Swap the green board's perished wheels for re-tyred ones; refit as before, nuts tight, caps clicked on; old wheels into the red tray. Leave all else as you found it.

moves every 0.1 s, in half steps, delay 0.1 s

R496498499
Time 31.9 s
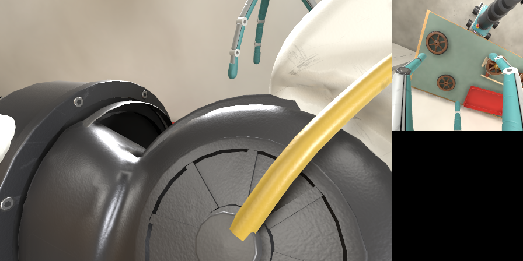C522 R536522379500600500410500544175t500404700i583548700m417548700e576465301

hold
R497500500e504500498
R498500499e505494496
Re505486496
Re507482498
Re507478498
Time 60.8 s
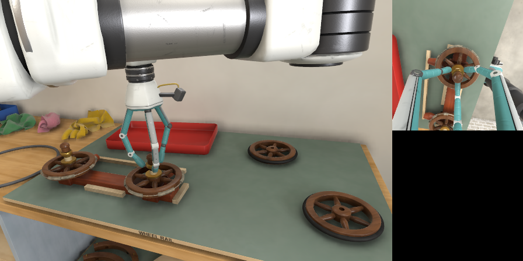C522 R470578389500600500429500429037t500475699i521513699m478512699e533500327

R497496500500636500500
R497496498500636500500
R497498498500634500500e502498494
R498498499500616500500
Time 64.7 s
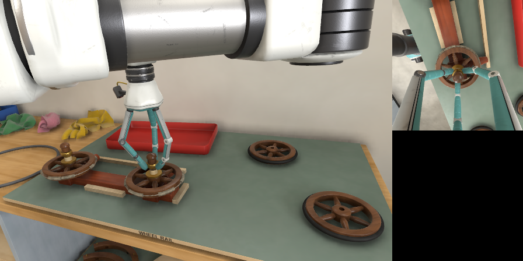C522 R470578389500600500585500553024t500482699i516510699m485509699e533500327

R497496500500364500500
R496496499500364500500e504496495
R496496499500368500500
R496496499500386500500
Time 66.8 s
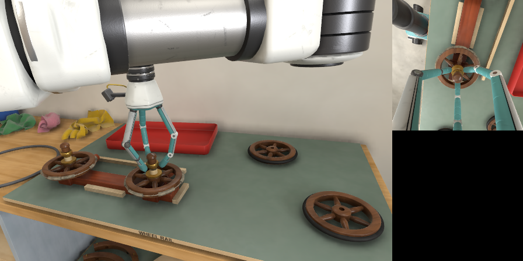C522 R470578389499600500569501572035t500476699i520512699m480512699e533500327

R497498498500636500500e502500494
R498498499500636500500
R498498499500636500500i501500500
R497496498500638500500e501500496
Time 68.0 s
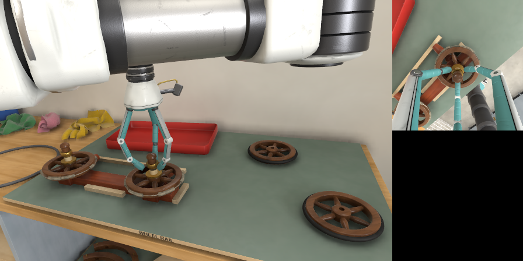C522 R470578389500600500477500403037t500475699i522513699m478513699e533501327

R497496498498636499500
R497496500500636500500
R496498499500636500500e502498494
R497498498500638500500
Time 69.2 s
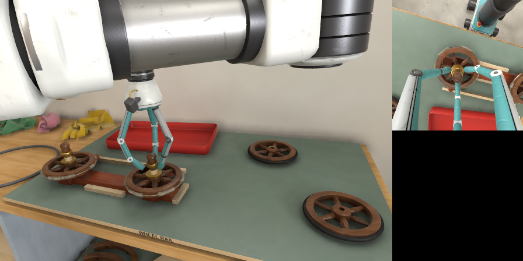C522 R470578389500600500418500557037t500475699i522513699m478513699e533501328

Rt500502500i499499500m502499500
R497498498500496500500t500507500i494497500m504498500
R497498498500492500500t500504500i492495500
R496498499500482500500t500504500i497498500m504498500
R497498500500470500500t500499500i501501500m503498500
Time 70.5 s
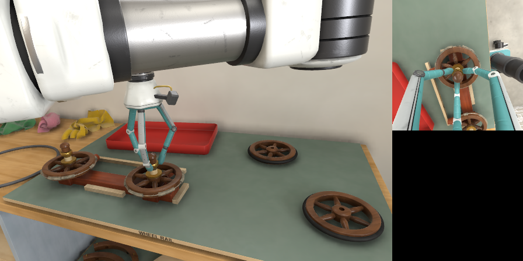C522 R470578389500600500417500444025t500481699i516511699m483508699e533501328

R498498499500364500500t500510497i486489495m515495495
R498496499501364498500t500512497i485488494m517494494
R498498499501366498500i484487493m518494493
R498496499500366500500m518494494
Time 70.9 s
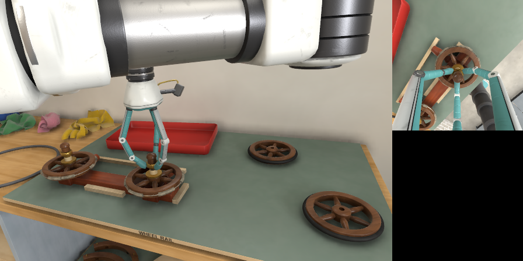C522 R470578389500600500489500401024t500481699i516511699m484508699e533501328

R498496499500366500500e503498492
R498496499500366500500t500512496
R498496499500364500500
R498496499500364500500
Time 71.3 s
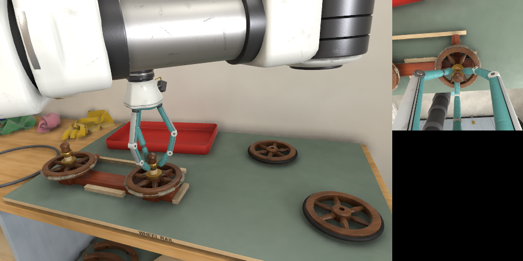C522 R470578389500600500567500426024t500481699i516511699m484508699e533501328

R497496500500364500500e503498492
R497496500502366501500
R497496500502366501500t500511497i486487494m516496495
R497498500500366500500t500512497i485486494m518495494
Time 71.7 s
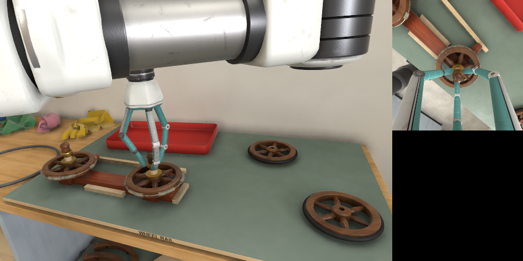C522 R470578389500600500600500502024t500482699i516511699m484508699e533501327

R497496500500364500500e501498496
R497496500500364500500m518495494
R496496499500364500500t500512496i484487493
R496498499500366500500
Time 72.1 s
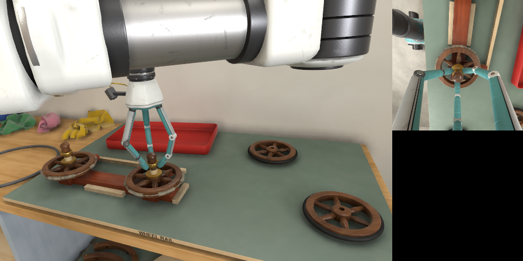C522 R470578389500600500564500577024t500481699i516510699m484508699e533501327

R494498501500366500500e502498497
R496496499500368500500
R496496499500384500500
R494496498500408500500
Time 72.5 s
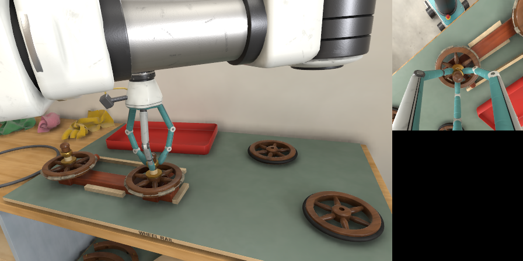C522 R470578389500600500485500599024t500481699i516510699m485509699e533501328

R494498498500446500500
R494498498500476500500
hold
hold
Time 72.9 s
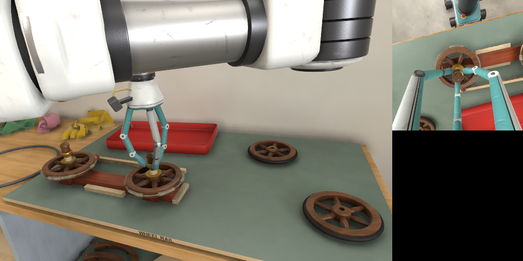C522 R470578389500600500454500589024t500481699i516510699m485509699e533502328

hold
R496496499500502500500t500506498i491494497m509497497
R496496499500504500500t500501500i499500500m500499500
Rt500499500i501501500m499500500
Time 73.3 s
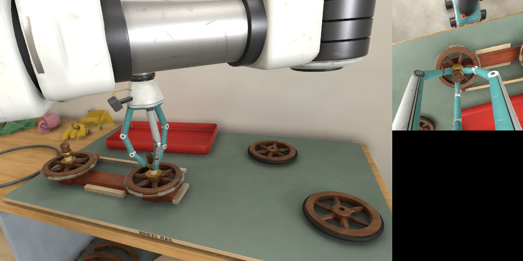C522 R470578389500600500454500589025t500481699i517510699m484509699e533502328

R497496498500504500500t500499500i501501500m499501500
R497484498t500498500i502501500m499501500
R497472498t500498500i502501500m498502500
R497474498t500498500i502501500
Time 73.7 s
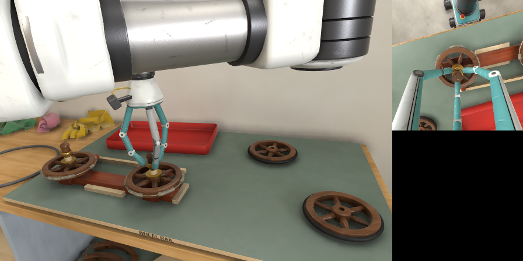C522 R470576389499600500456500590030t500478699i519511699m482510699e533501328

Ri502501500m498502500
Rt500499500i502501500m498501500
Rt500498500m498501500
hold
Rt500502500i498498500m502499500
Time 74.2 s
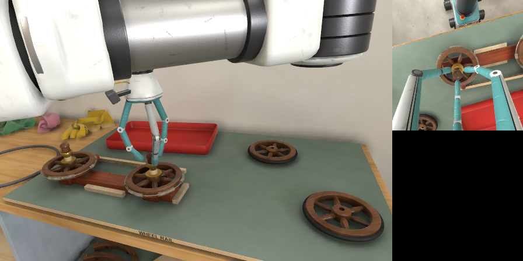C522 R470574389499600500456500590037t500475699i521513699m479512699e533500327

Rt500508500i493495500m508496500
Rt500501500i498499500m502499500
Rt500505499i492496498m508496498
Rt500503500i497499500m502498500
Rt500503501i497498501m503498501
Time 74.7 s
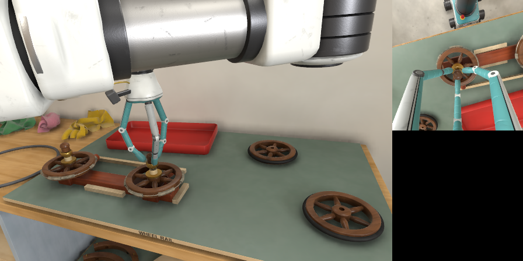C522 R470574389499600500456500590026t500479699i517510699m484509699e533500327

Rt500503501i502501501m498501501
Rt500501499i498499499m502499499
Rt500508497i490494496m510494496
Rt500512496i483490494m517490494
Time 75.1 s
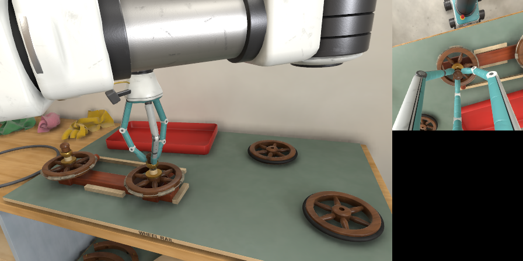C522 R470574389499600500456500590020t500484699i515509699m485508699e533500327

R497494500t500513496i482490493m518490493
R497480500i483491494
R501464498500506500500
R516466492500538500500e505484476
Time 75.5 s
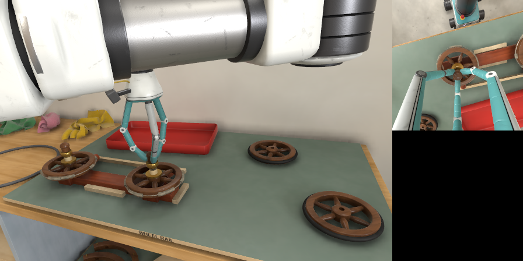C522 R470573389499600500456500590016t500486698i512507699m487507699e533500327

R534478485500576500500t500509497i486493495m515491495e512488454
R548498479500604500500e515498439
R555512476500616500500t500510497i485493495m516491494
R556528475498620499500t500512497i483492494m518490493
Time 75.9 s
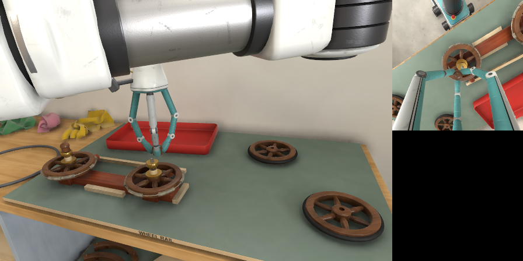C522 R475569387499600500494500600016t500486698i512507699m487507699e535498321

R555530476498622499500
R554534478500622497500
R552536477501622498500t500511496e507510440
R551538478501622498500
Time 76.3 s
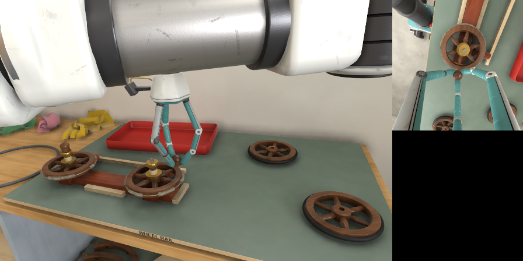C522 R486575383500600500565501576015t500486699i512507699m487507699e537501311

R550540480501622498500
R547542480500622500500
R546544479500620500500
R544548481501620498500
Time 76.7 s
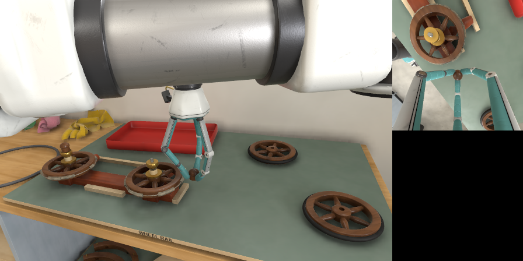C522 R496583379500600500600500508015t500486698i512507699m487507699e538503302

R539550484501620498500e500506463
R530554487501616498500
R520552490500606500500
R510538493500570500500
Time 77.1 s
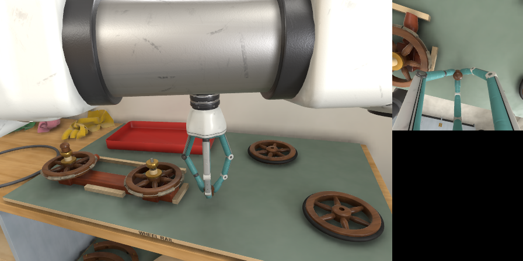C522 R504592376500600500578500437015t500486698i512507699m487507699e538505296

R502522497500534500500
hold
hold
hold
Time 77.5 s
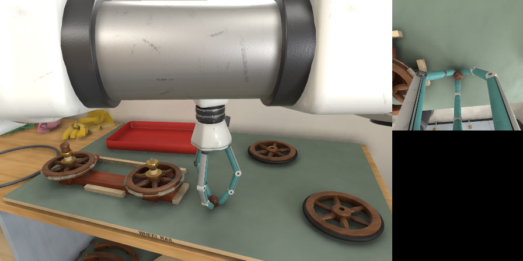C522 R505598376500600500555500416015t500486698i512507699m487507699e538506295

R498498499500502500500t500508497i487494495m513492494
R498498499500504500500t500503499i495498498m505497498
Rt500499500i501500500m499500500
Rt500499500i501501500m499501500
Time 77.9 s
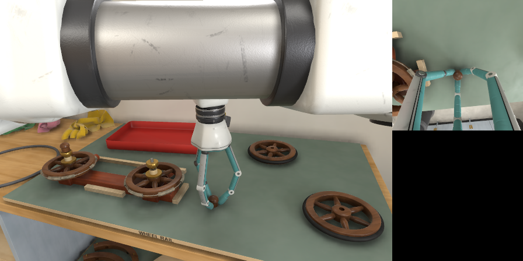C522 R505598375500600500553500415017t500485698i513507699m486508699e538506295

Rt500498500i502501500m499501500
Rt500498500i502501500m498501500
Rt500494500i505503500m495503500
R496494499t500489500i509506500m490506500
R496472499t500491500i509505500m490506500
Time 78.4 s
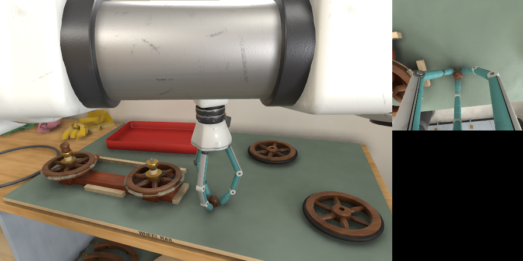C522 R505598375500600500553500415027t500480699i517510699m482510699e538506295

R494446501501508498500t500495501m495503500
R484428505501542498500t500498501
R467424510500580500500
R450428517500606500500
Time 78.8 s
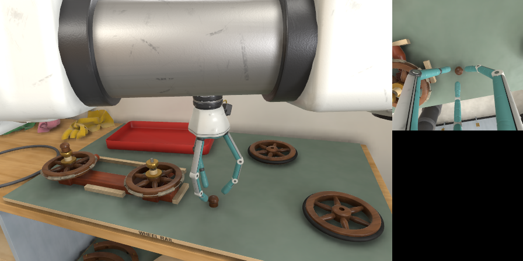C522 R504589376500600501539501408044t500472699i525514699m475514699e538505294

R439436522499616502500e499482544
R432442524500618500500
R426448525500620500500
R424454525500620500500
